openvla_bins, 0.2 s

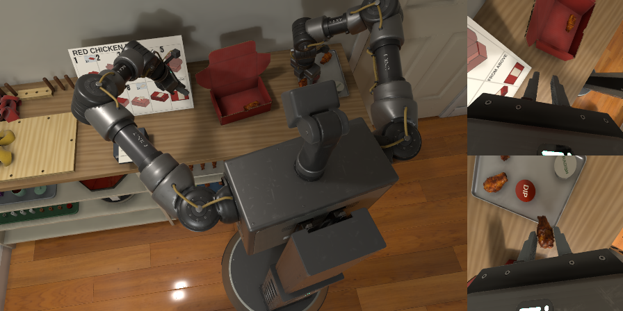R 286 -301 1384, 21 32 93, 66 65 -37, 33. L -185 -245 1294, 46 25 85, 48 73 -48, 24. Base. Camera 1226, -3 -44 -90

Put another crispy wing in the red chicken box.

109 129 128 128 113 103 0 128 128 128 128 128 128 56 128 128 128
